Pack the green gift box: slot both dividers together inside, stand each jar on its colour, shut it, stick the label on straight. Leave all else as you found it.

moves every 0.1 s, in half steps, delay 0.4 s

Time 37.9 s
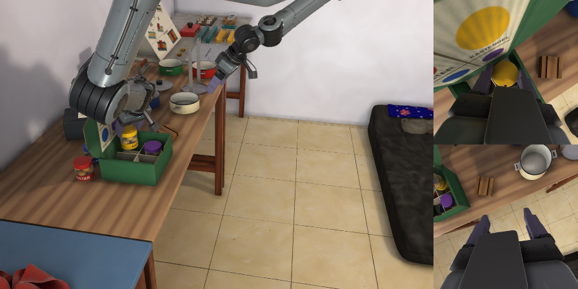C532 R496645587452585522542500591076e597560607 L425669545465584542577500564056e442585441

hold
hold
hold
hold
hold
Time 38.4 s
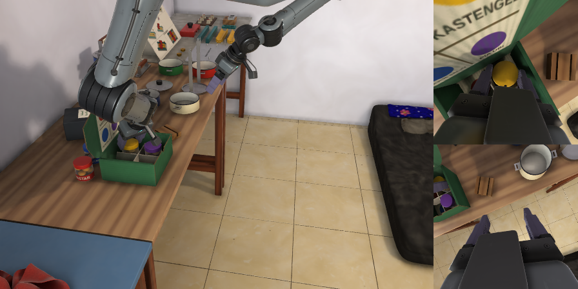C532 R496645587452585522542500591076e597560607 L425677545465583542577500564058e444586444

hold
hold
L500478500
L502456497500502500515
L504450472500510500500
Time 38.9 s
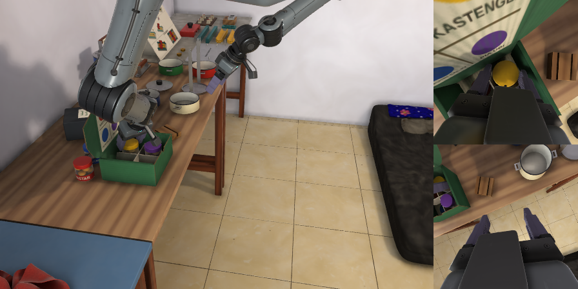C532 R496645587452585522542500591076e597560607 L425678545465584542577500564061e444586444

L508456445500518500500
L510472416500526500500
L516488401502532501500e467442408
L518494393502534501500
L516494392500534500500
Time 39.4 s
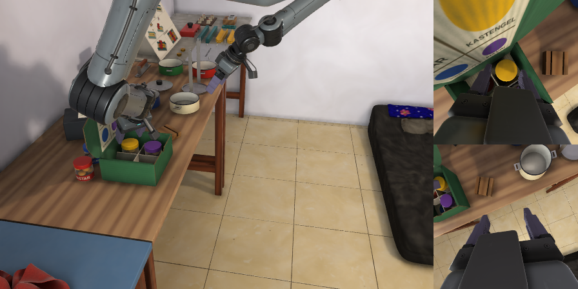C532 R496645587452585522542500591076e597560607 L426669541467584544580500560061e441584438

L508494395501536498500
L497494398503538499500
L468492409502542501500
L440492427500544500500
L412494460501538498500
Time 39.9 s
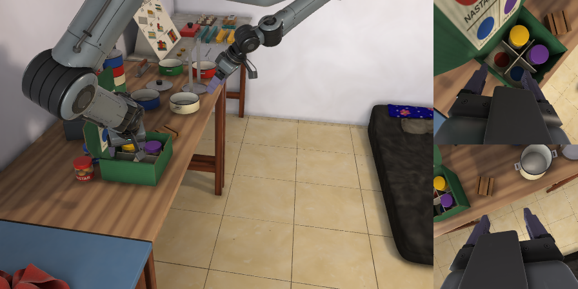C532 R496645587452585522542500591076e597560607 L431665510484583553595500530076e432564410

L398496489501532498500
L397496509500528500500
L396498518500524500500
L404502533500524500500e462518568
L419506551502528501500e458522589
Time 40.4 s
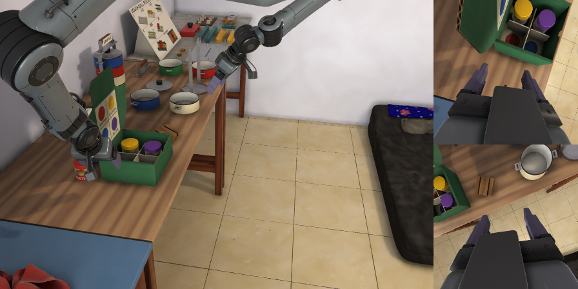C532 R496645586452585522542500591076e597560607 L413663494504582556600500493076e423550406

L461512574502530501500
L503518589500528500500
L522520576498520499500
L517512551499512502500
L506506522499506502500
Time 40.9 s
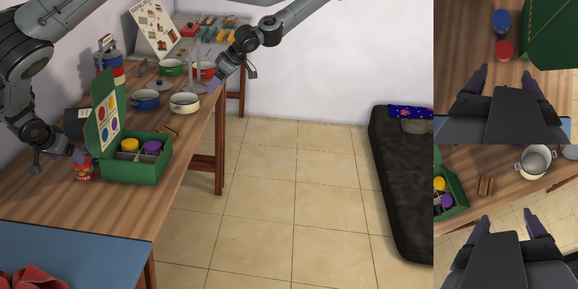C532 R495645587452585522542500591076e597560607 L391664503517582555595500470076e415553420

hold
hold
hold
L503512502
L504526505
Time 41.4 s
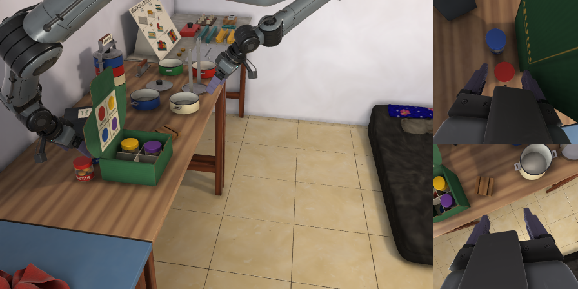C532 R496645587452585522542500591076e597560607 L394667518525582552590500457076e412559438

L506538506
L504542505
L501536503
L500526500
hold
L501504498
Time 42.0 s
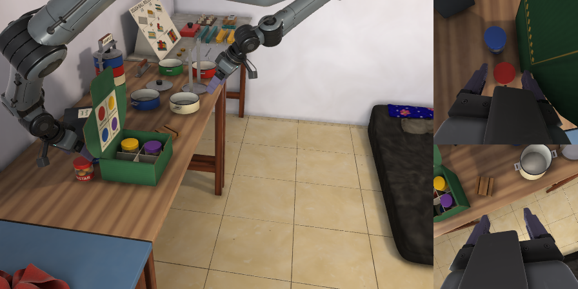C532 R496645587452585522542500591076e597560607 L395672519525582552590500457076e413562442

L500500500500500500476
hold
hold
hold
hold
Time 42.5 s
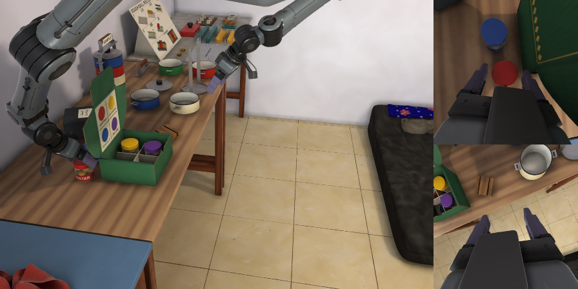C532 R496645587452585522542500591076e597560607 L395678519525582552590500457076e415565447

hold
hold
hold
L500498500
L497480494
L494458485
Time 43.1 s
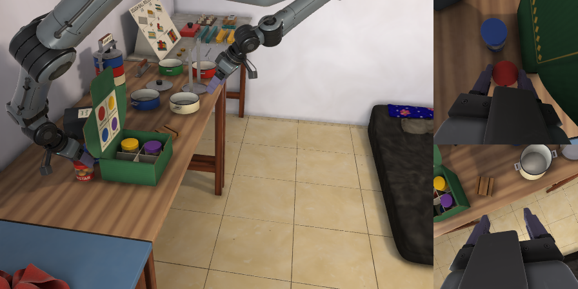C532 R496645587452585522542500591076e597560607 L395678519525582552590500457056e415565447

L490434469
L493420455500498500500
L504434431500496500500
L516456413501494498500
L527472403501490498500
L533480404501488498500
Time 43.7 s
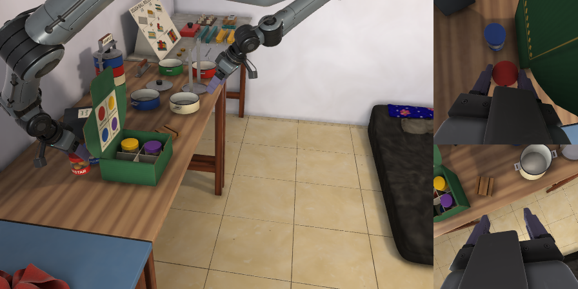C532 R496645587452585522542500591076e597560607 L394667514524582552590500457056e413560438

L552478424503484499500
L572472453502480501500
L585472495500478500500e518460455
L587476533500478500500
L577482563500474500500
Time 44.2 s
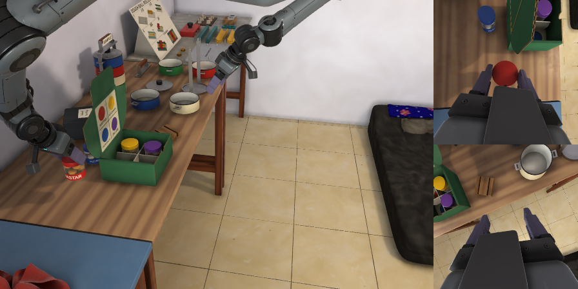C532 R495645586452585522542500591076e597560607 L402656488519582554595500468056e418544407

L562490578501470498500
L537500594503466499500
L515510600500464500500
L498518602500464500500
L489520597500466500500
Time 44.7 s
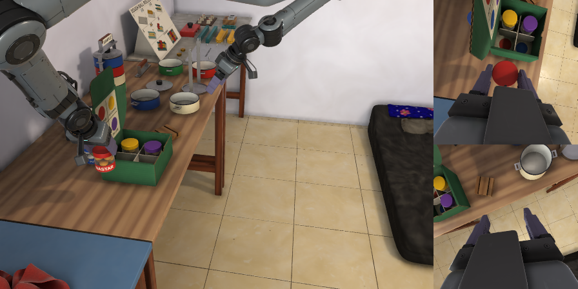C532 R496645586452585522542500591076e597560607 L422650496506582557599500489056e422540401

L489516577500474500500
L493510549500484500500
L495504522500492500500e498514520
hold
hold
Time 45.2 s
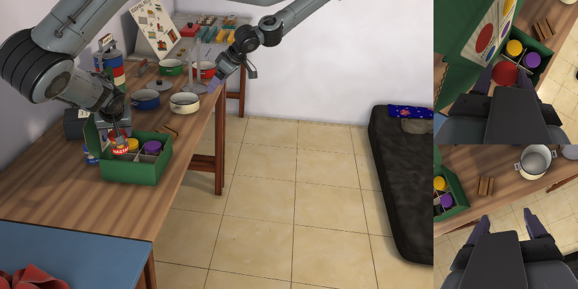C532 R496645587453585522542500591076e597560607 L424654523488582556598499522056e425560413

L501500498
hold
hold
L500518500
L500540500
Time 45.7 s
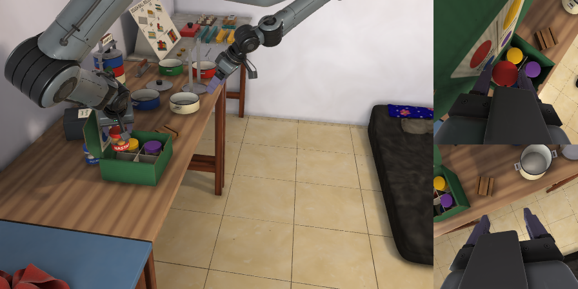C532 R496645587452585522542500591076e597560607 L423655527485582555596500527056e425564419

L502558501501502503500
L502570501
L501568498500500500500
L501556498
L498540499
L500528500500500500510
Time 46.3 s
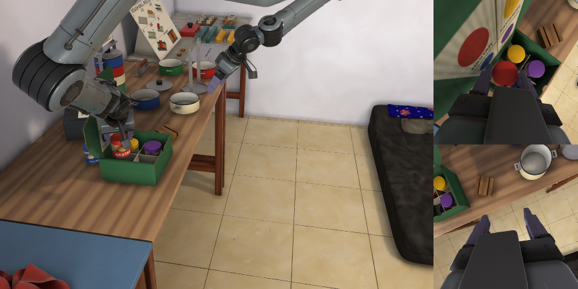C532 R496645587452585522542500591076e597560607 L423665527485582556597501526056e429570423

L500514500500500500505
hold
hold
hold
hold
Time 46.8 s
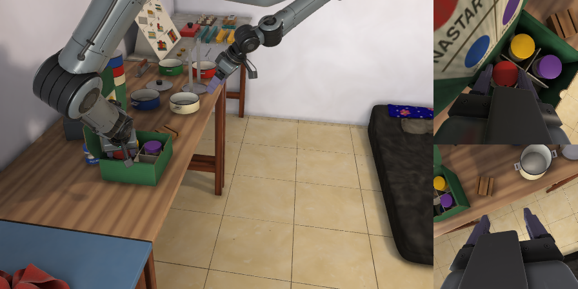C532 R496645587452585522542500591076e597560607 L423677527485582556597500526056e432574427

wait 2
L500478500e488486493
L503456495498502499515
L509450471496508500500
L521454445490518501500
L536470419486526501500
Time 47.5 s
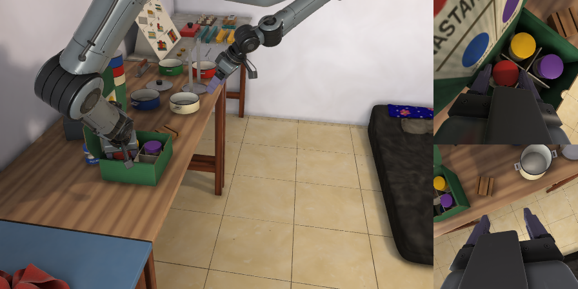C532 R496645587452585522542500591076e597560607 L423677527485582556597500526061e431573426

L540484403484530500500
L541492394483534502500
L529492395483534502500
L498490401481536501500
L461486414481536501500
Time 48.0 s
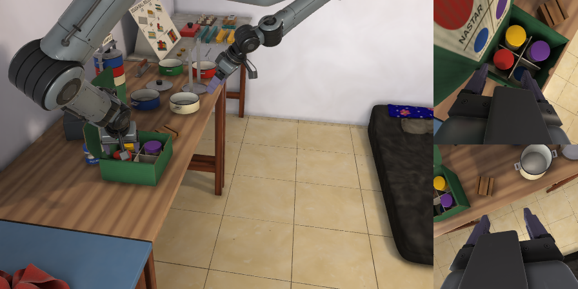C532 R496645587452585522542500591076e597560607 L428666516491585551599502514076e427564416

L424486448486526501500
L401488481488516500500
L392490504493512501500
L391490515496510500500e470500538
L396494527496508500500
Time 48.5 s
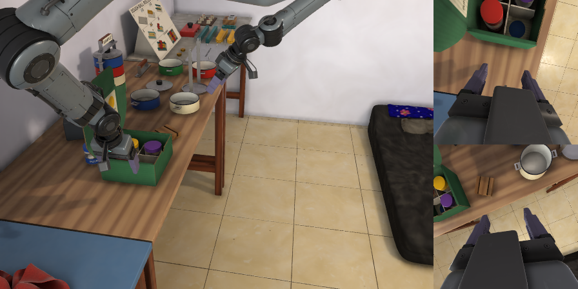C532 R496645586452585522542500591076e597560607 L430663488504593537598504480076e423548405

L400496543495508502500
L424502567493510501500
L445506586493510501500
L471512601496508500500
L494516605497506501500
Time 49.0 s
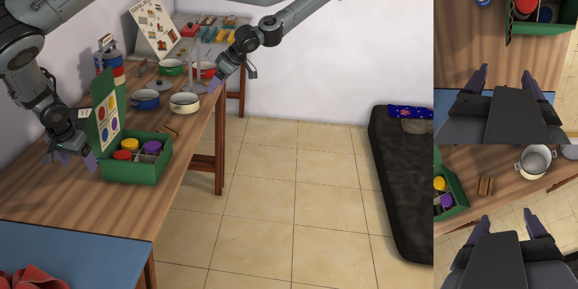C532 R495645586452585522542500591076e597560607 L402660488508595530595502468076e415547413

L514518606497504501500
L522518604497504501500
L522518604497504501500
L522518599497504501500
L518512579
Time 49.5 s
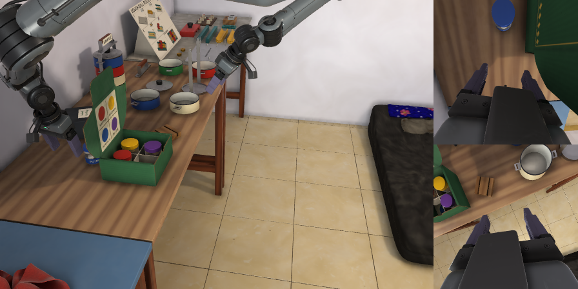C532 R496645587452585522542500591076e597560607 L389663515510596524592500460076e410558444

L513508551499502502500
L503504523
L501502507
hold
hold
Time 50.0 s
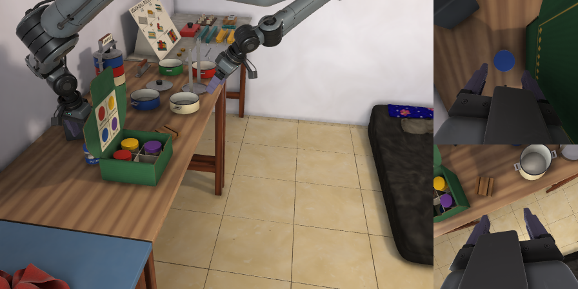C532 R496645587453585523542500591076e597560607 L395667540511597522590500457076e413562468

L502514501
L502528501
L503538502
L501540503
L500536500
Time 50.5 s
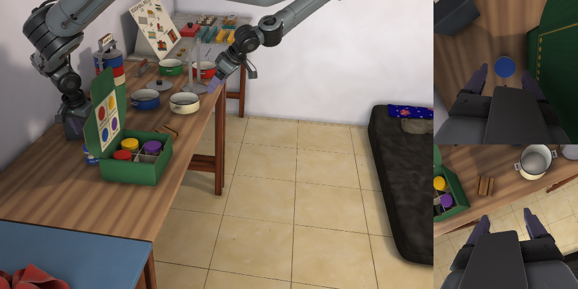C532 R496645587452585522542500591076e597560607 L395668542510597522590500457076e413563469

L500526500
L498514499
L500504500
hold
L500500500500500500476
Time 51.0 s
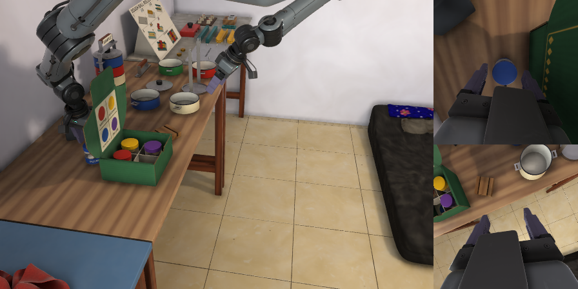C532 R496645587452585522542500591076e597560607 L396677543511597522590500457076e417565475

hold
hold
hold
hold
hold
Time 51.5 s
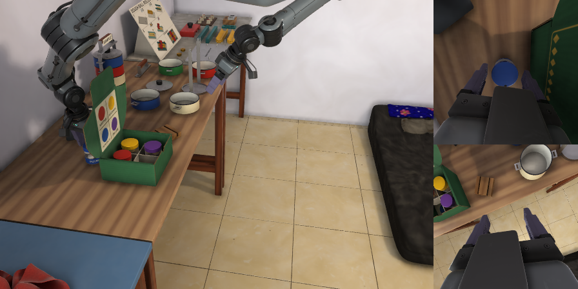C532 R496645587452585522542500591076e597560607 L396679542511597522590500457076e418566477

L500496500
L499480497
L495460488500498500500e472482459
L479452461500492500500e464478429
L465450432500486500500e467478408
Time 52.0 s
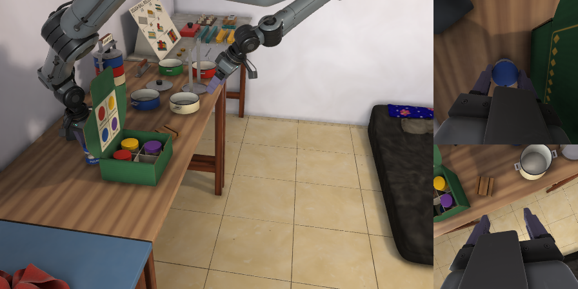C532 R496645587452585522542500591076e597560607 L396679543511597522590500456055e418566477

L460454416500484500500e475476401
L459456413500482500500e479472406
L463458411501480498500
L471458408501478498500
L491462406500474500500
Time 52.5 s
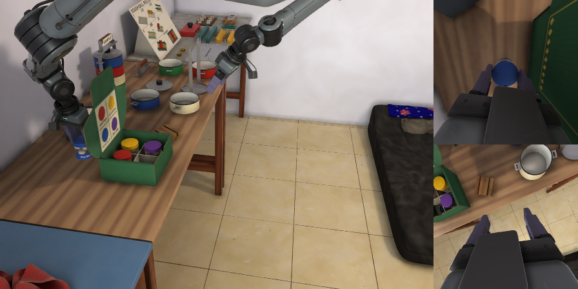C532 R496645586452585522542500591076e597560607 L389667529508597522594501465055e410560456

L516468406500470500500
L543476414500468500500
L564484426500468500500
L581494440501468498500
L591500448501468498500
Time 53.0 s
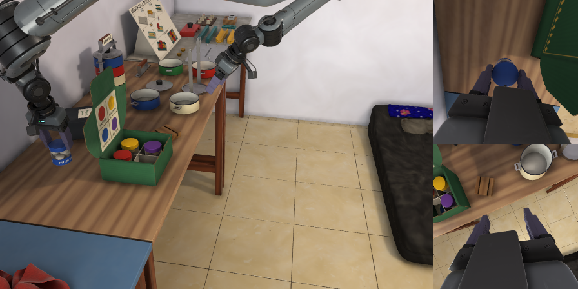C532 R495645587452585522542500591076e597560607 L384657506503597524599501485055e409554434

L595500457500468500500
L598502468500468500500
L599504491500468500500
L596504517500468500500e512524502
L585504549501472498500
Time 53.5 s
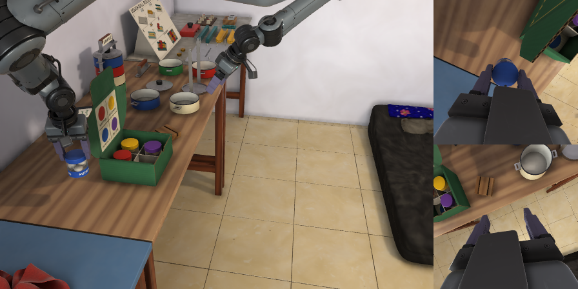C532 R496645587452585522542500591076e597560607 L405654488496597524599500516055e417546410

L566504575500478500500
L552506591500482500500
L539504598500484500500
L535504597500486500500
L532504594500488500500
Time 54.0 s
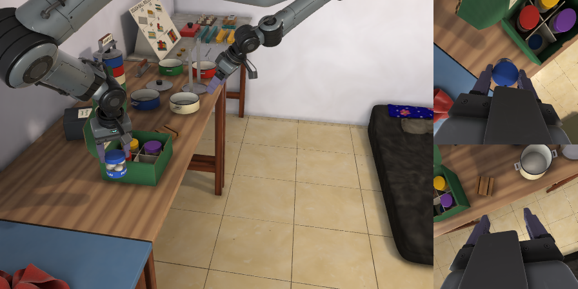C532 R496645586452585522542500591076e597560607 L430655492489597522590500544055e422550407

L525502574500492500500e516546571
L517502548500494500500e509526549
L506500522
L504500505
hold
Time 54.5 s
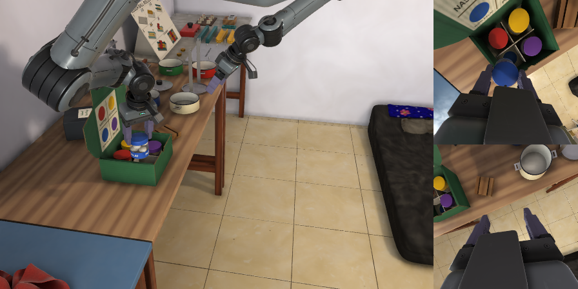C532 R496645587453585523542500591076e597560607 L441656520486597520582500557055e427573432

hold
L498518499
L498540499
L500558500
L499568502
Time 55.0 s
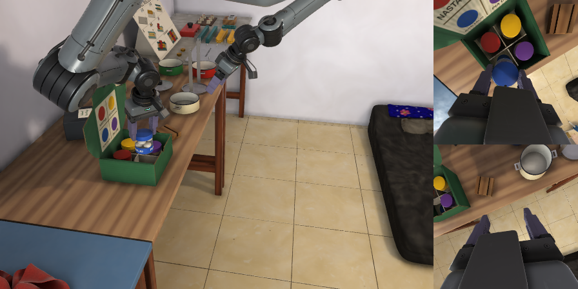C532 R496645587452585522542500591076e597560607 L442656523486597520582500558055e428574435

L498566499
L500556500
L500542500
L500526500500500500510e499502513
L500512500500500500505
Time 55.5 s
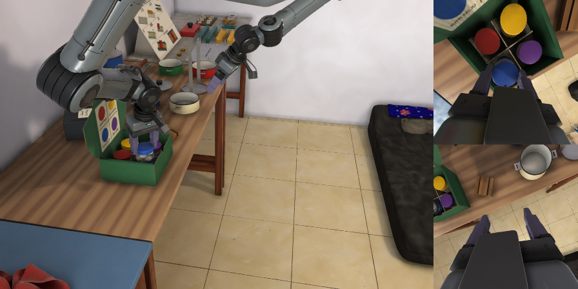C532 R496645587452585522542500591076e597560607 L442672523486597520582500558055e429576437

hold
hold
hold
hold
hold
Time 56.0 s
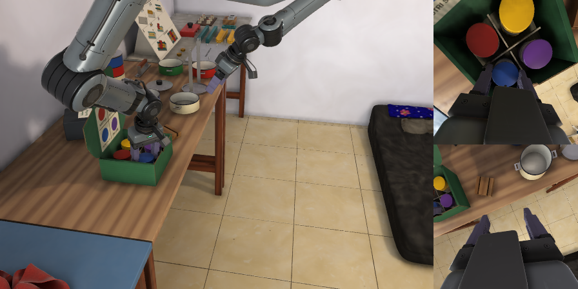C532 R495645587452585522542500591076e597560607 L442679523486597520582500558058e430577440

hold
L500480500
L497458498502500501515
L485444489510496508500
L473436478517492514500
L470428456519492515500
L471424441521492516500
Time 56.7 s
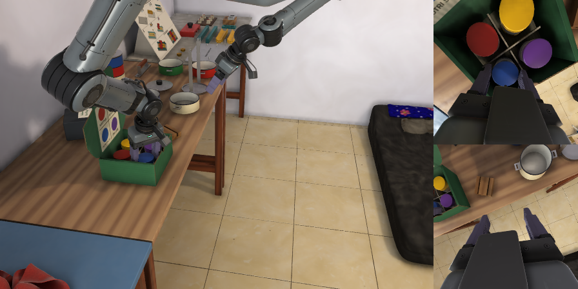C532 R496645587452585522542500591076e597560607 L442676523486597520582500558060e429576438

L475424434519492515500
L480426434516494511500
L484442450513496510500e492446449
L489462466510496508500
L493480487
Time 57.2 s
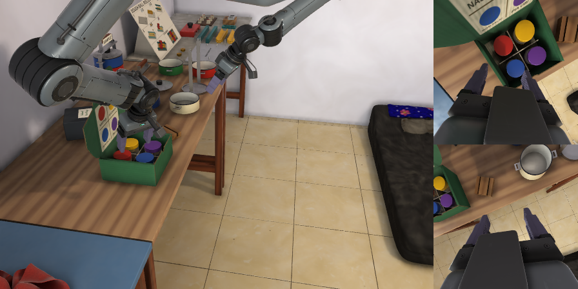C532 R495645586452585522542500591076e597560607 L435656512472590533577501563075e423561418

hold
L498500499
hold
hold
hold
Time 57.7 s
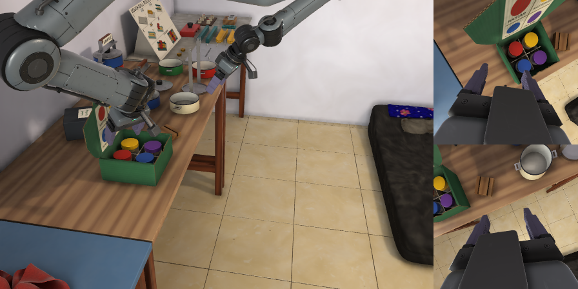C532 R496645586452585522542500591076e597560607 L432645502466585540575500566075e422552410

B501500503
B503498514
B506495528
B509492542
B512490554
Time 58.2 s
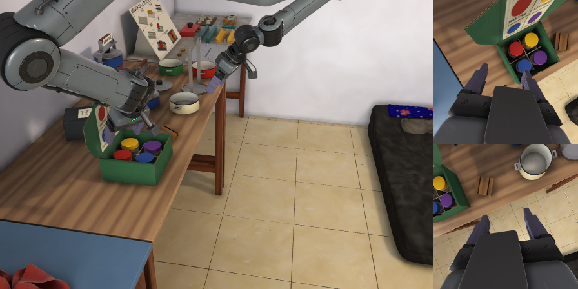C532 R496645587452585522542500591076e597560607 L432645502465585540575500566075e422552409

B514489563
B515488568
B515487570
B515488569
B514489565
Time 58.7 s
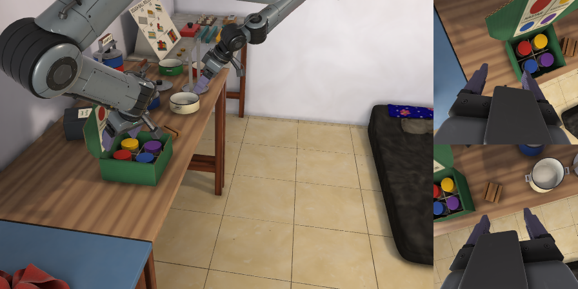C532 R479645587449585514526500597076e575560625 L431645493459585533563500578075e437552400

L498500499 B513490557
B511492547
B507494535
B504496521
hold
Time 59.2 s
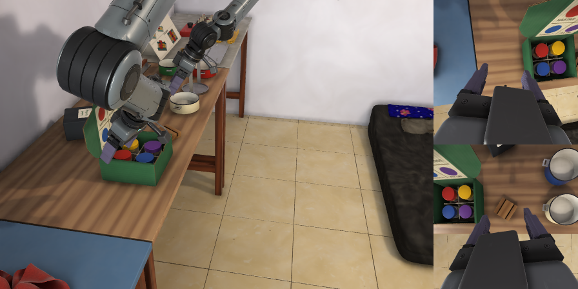C532 R455645583447585500500500600076e538560643 L432645479452585522541500591075e462552391

hold
hold
hold
hold
R496496495499492502460 L494508506502508501460
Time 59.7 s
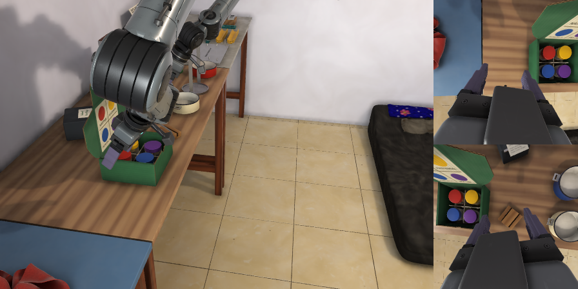C532 R448645581448585497493500600076e527560647 L433645476450585518534500594075e469552390

R488494489498482503460 L490518513503520502460
R477488485495472504460 L484530521505532503460
R472484480494462506500 L479538525507540504500
R471484482493458508500 L475532528509544505500
R472486484492456507463 L474522527509546505460
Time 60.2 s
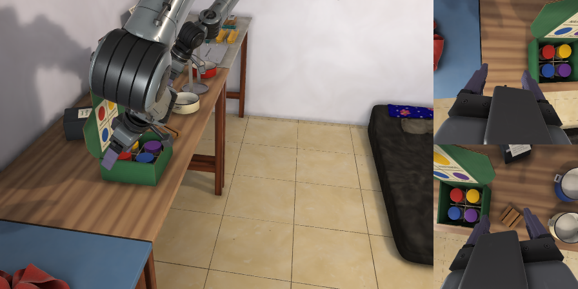C532 R448644580447585494489500599076e527560647 L433646477451585521539499592075e469552390

R469488490493456505500 L470508525510548503469
R467490498494456506500 L466492524510548503500
R467492502493456508500 L463478521507546504500
R467494507492456507500 L463470521507546504500e462476506
R466494511492456507500 L463466521509546505500e460476510
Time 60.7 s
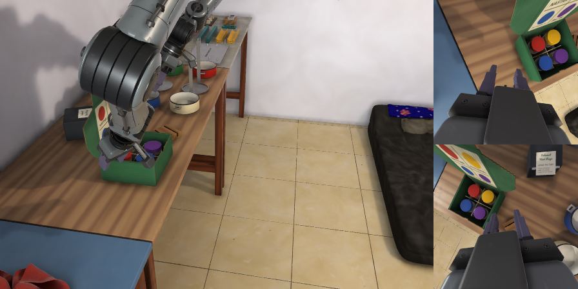C532 R440640575449580470453504588036e521554652 L426654484461580545572496570035e465552392

R466494511493456508500 L463464521509546505500
R467494509494456506500 L464466519507548504500
R467494509494456506500 L463466516507548504500
R469494510493456508500 L463466516509546505500
R474496510494460506500 L468470516509542505500
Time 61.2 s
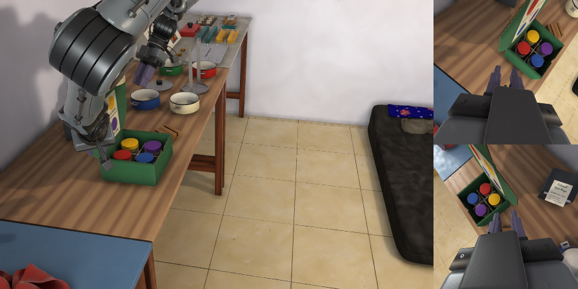C532 R430638577463574443418503557024e511551654 L415646490485574566596496527023e454546394

R479496509495470504500 L476478514505532503500
R485498506496480503500 L483484509503522502500
R495500502499490502500 L495492504503512499500
hold
hold
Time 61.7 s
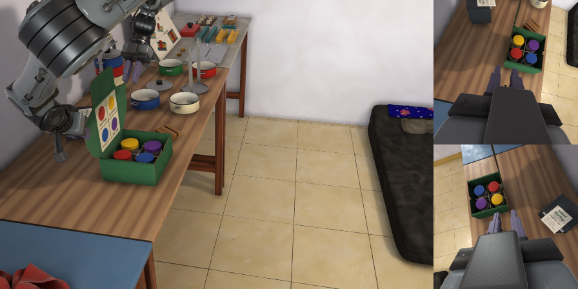C532 R422637579483569429403500523024e497554650 L406638495510569572599500487023e442543402

L500502500
R498502499
R496508491 L502508508
R495516481 L505516516
R494522474 L504522521
R492526470 L505524524
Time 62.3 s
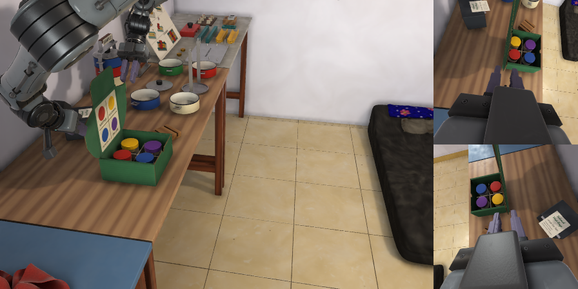C532 R421637580486568428402500519024e494554650 L405637495514568572598500481023e440542403

R492524473 L505524524
R496518479500500500476 L504520518499498502476
L501510510
L501502503500500500500
R500500500
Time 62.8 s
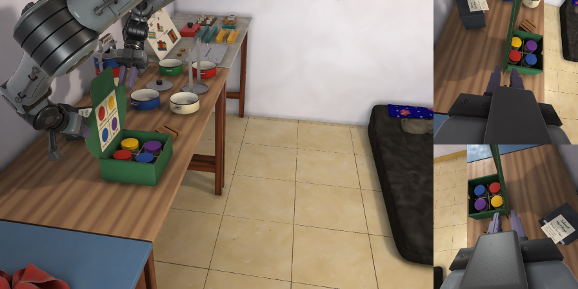C532 R420642574486568428402500519024e492558646 L406641500514568572598500481023e439546407

hold
hold
R500500500501502498500 L500500500500498500500
R505500498501510498500 L504500500500490500500
R511500497500520500500 L510500499499480502500
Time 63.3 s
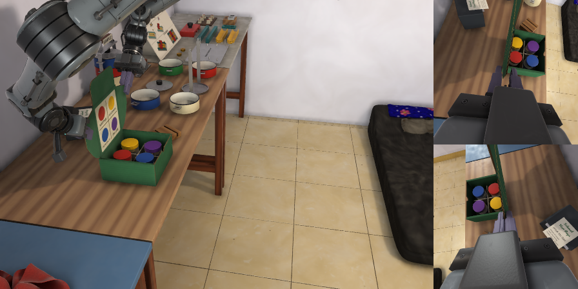C532 R419644571486568428402500519003e491560644 L407644502513568572598500482012e439548409

R517502494500532500500 L519500499499468502500e536502465
R519502490501540498500 L522500501500460500500
R521502487499544497500 L523500504500458500500
R521502487499544497500 L522500505500456500500
R520500484498544499500e547504501 L524500506500456500500
